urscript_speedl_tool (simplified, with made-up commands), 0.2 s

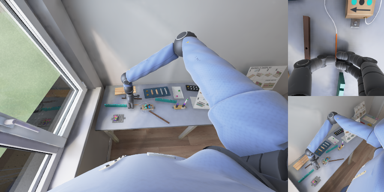R -126 845 533, 1 100 0, 2 0 -100, 0, tips 0 -12 159, 15 10 160, -15 9 160. Camera 848, 0 79 61, 100 0 0

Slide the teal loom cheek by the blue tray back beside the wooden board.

speedl(in_tool([0.000, 0.000, 0.000, 0.00, 0.00, 0.00]), a=5)
rq_move(232)
set_thumb([0.000, -0.028, 0.000])
set_index([0.000, 0.027, -0.001])
set_middle([0.000, 0.027, -0.001])
